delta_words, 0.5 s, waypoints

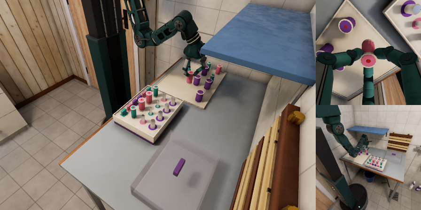R 179 453 722, 1 100 0, -96 1 29, 22, tips 0 -19 152, 17 10 151, -17 10 151. Base. Camera 1468, 3 68 73, 100 -4 0

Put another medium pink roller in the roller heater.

R left 149 up 13 near 147 cw 24 tipleft 1 close 15t500518491i480487487m521487487
